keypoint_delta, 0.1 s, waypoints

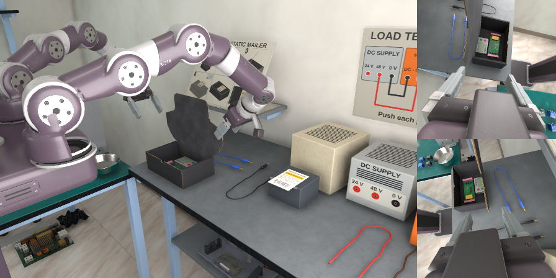R 45 381 995, -45 73 51, 75 -1 66, 68. L -264 382 1255, 45 73 -50, -74 -1 -67, 94. Base. Camera 579, -2 38 93, 100 5 0

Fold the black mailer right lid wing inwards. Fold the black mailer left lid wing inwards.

R500500501499500499499500499 L539500533501502503501500502 B500501500
